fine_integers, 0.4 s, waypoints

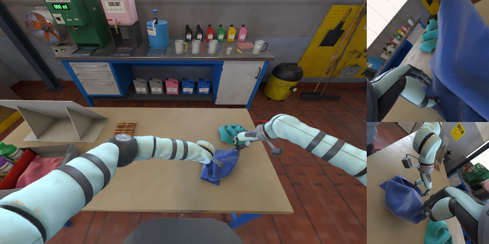R 429 -249 977, 0 -1 -100, 42 91 -1, 0, tips 12 39 103, 18 45 105, 3 43 104. L 457 -117 866, 0 1 -100, -95 31 0, 34, tips 13 -16 105, 18 -63 105, 3 -63 105. Base. Head 0 45. Camera 86 -2 1504, 69 0 -72, 0 -100 0
42940,-24948,97689,-6690,-30673,90,0,1241,3879,10268,1843,4524,10455,337,4294,10385,45694,-11738,86607,-18448,25377,63,3444,1263,-1555,10460,1771,-6253,10544,322,-6267,10532,0,0,0,15,7848

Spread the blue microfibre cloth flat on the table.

42942,-24942,97692,-6703,-30673,93,0,1841,6837,8354,1608,2391,9243,416,3376,9877,45721,-11733,86204,-18449,25376,60,3458,1253,-1577,10459,1777,-6328,10545,319,-6260,10535,4,-22,-1,11,7848
